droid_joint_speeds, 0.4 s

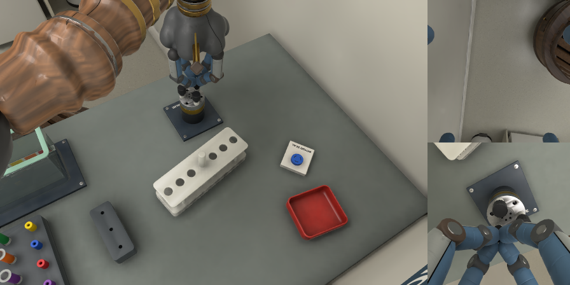R joints 37 98 -95 109 96 -83 -71, 633 -103 123, 0 -1 -100, -79 62 0, 4, tips 0 -11 175, 12 0 175, 0 12 175, -12 -1 175. L joints -103 -66 103 136 82 -115 144, 467 357 109, 0 -1 -100, 0 -100 1, 195, tips 0 110 179, 110 0 179, 0 -110 179, -110 0 179. Torso joints 263. Base. Camera 688 -595 688, -1 50 -86, 100 6 2

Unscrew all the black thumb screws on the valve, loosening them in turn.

[0.01, -0.06, 0.05, 0.02, -0.06, -0.06, -1.77, 1.00, 0.000, 0.000, 0.000, 0.000, 0.000, 0.000, 0.000, 0.000, 0.000, 0.000, 0.000, 0.000, 0.00, 0.00, 0.00, 0.00, 0.00, 0.00, 0.00, 0.00, 0.000, 0.000, 0.000, 0.000, 0.000, 0.000, 0.000, 0.000, 0.000, 0.000, 0.000, 0.000, 0.000, 0.000, 0.000, 0.000]
